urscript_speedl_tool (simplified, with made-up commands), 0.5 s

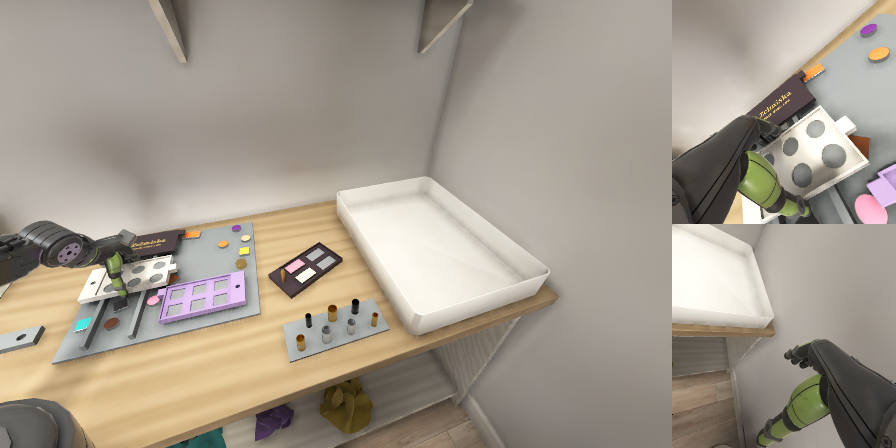R 418 303 126, 0 100 0, 39 0 92, 96, tips 15 -12 123, 21 106 124, 4 106 125, -13 107 122, -28 104 102. L -509 509 453, 0 100 -1, 30 -1 -95, 94, tips 17 7 124, 21 -103 125, 4 -101 125, -13 -100 121, -28 -98 106. Base. Camera 546, 0 61 79, 100 0 0

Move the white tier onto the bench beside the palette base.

right: speedl(in_tool([0.000, 0.000, 0.000, 0.00, 0.00, 0.00]), a=5)
right: rq_move(0)
right: set_thumb([0.000, 0.000, 0.000])
right: set_index([0.000, 0.000, 0.000])
right: set_middle([0.000, 0.000, 0.000])
right: set_ring([0.000, 0.000, 0.000])
right: set_little([0.000, 0.000, 0.000])
left: speedl(in_tool([0.040, -0.010, -0.047, 0.00, 0.00, 0.00]), a=5)
left: rq_move(51)
left: set_thumb([0.002, -0.050, -0.005])
left: set_index([-0.002, 0.028, 0.005])
left: set_middle([0.002, 0.019, 0.000])
left: set_ring([0.002, 0.006, 0.001])
left: set_little([0.000, 0.003, 0.002])
set_base([0.000, 0.000, 0.000])
